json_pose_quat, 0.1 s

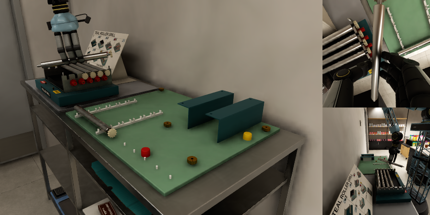R 491 -18 211, 12 -8 -99, -76 -65 -3, 20, tips 0 -22 175, 30 20 178, 0 21 177, -30 21 177. Base. Camera -227 -853 384, 81 47 -36, 50 -86 0
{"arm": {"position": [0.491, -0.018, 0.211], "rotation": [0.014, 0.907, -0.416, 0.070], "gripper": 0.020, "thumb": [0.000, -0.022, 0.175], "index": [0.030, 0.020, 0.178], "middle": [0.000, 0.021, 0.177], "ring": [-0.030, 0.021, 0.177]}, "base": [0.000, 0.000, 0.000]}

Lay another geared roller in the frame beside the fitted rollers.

{"arm": {"position": [0.505, 0.019, 0.212], "rotation": [-0.008, 0.829, -0.549, 0.111], "gripper": 0.005, "thumb": [0.000, -0.007, 0.169], "index": [0.030, 0.011, 0.175], "middle": [0.000, 0.012, 0.175], "ring": [-0.030, 0.012, 0.174]}}
